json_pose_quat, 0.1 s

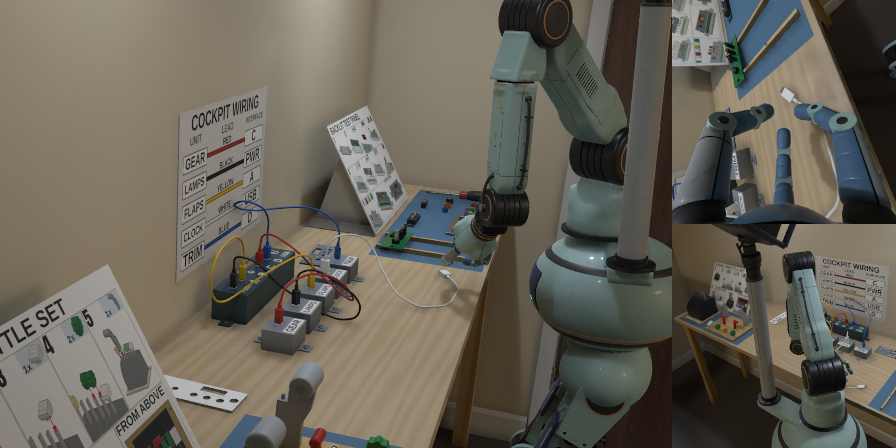R 266 81 73, 37 -67 -64, -31 57 -76, 28, tips 0 -22 147, 19 11 147, -19 11 147. Base. Camera 82 1815 636, 24 -93 -29, -96 -28 7
{"arm": {"position": [0.266, 0.081, 0.073], "rotation": [0.105, -0.223, 0.879, -0.409], "gripper": 0.028, "thumb": [0.000, -0.022, 0.147], "index": [0.019, 0.011, 0.147], "middle": [-0.019, 0.011, 0.147]}, "base": [0.000, 0.000, 0.000]}

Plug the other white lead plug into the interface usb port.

{"arm": {"position": [0.277, 0.057, 0.052], "rotation": [0.117, -0.254, 0.869, -0.408], "gripper": 0.029, "thumb": [0.000, -0.023, 0.147], "middle": [-0.020, 0.011, 0.147]}}
